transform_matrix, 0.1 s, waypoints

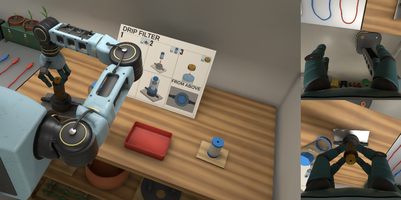R 427 17 162, 0 0 -100, -16 99 0, 19, tips 18 -18 131, 19 18 131, -19 19 132, -19 -20 131. L 287 330 234, 0 0 -100, 0 -100 0, 112, tips 19 66 131, 19 -66 131, -19 -66 131, -19 66 131. Base. Camera -304 -441 896, 71 9 -69, 23 -97 11
right matrix: -0.986 -0.164 0.001 0.427 -0.164 0.986 -0.002 0.017 0.000 -0.002 -1.000 0.162; gripper: 0.019; thumb: 0.018 -0.018 0.131; index: 0.019 0.018 0.131; middle: -0.019 0.019 0.132; ring: -0.019 -0.020 0.131
left matrix: 1.000 0.001 -0.001 0.287 0.001 -1.000 -0.003 0.330 -0.001 0.003 -1.000 0.234; gripper: 0.112; thumb: 0.019 0.066 0.131; index: 0.019 -0.066 0.131; middle: -0.019 -0.066 0.131; ring: -0.019 0.066 0.131
base: 0.000 0.000 0.000

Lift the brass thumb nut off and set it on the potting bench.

right matrix: -0.531 -0.848 0.000 0.436 -0.848 0.531 -0.006 0.004 0.005 -0.003 -1.000 0.162; gripper: 0.020; middle: -0.019 0.009 0.128; ring: -0.019 -0.009 0.128
left matrix: 1.000 0.001 0.000 0.287 0.001 -1.000 -0.001 0.330 0.000 0.001 -1.000 0.233
base: 0.000 0.001 0.001
